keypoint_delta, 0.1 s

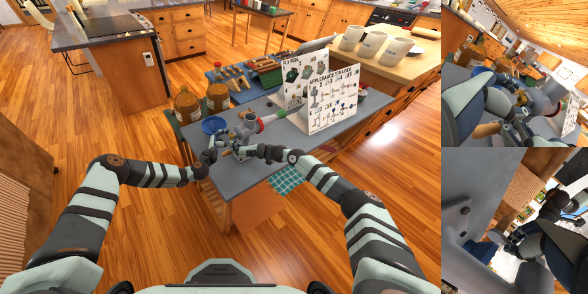R 67 576 490, -49 27 83, -86 -1 -51, 4, tips 13 31 105, 20 47 105, 6 48 105, -8 37 47. L 39 508 483, 90 3 44, 44 0 -90, 44, tips 13 -11 105, 20 -68 105, 6 -67 105, -8 -34 55. Base. Head 0 50. Camera 678, 0 77 64, 100 0 0

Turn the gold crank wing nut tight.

R500500500496500497504500501t504519493i497490496m499491496r500500500 L495502511500494487512494482t500500500i500499500m500500500r500500500 B500500500
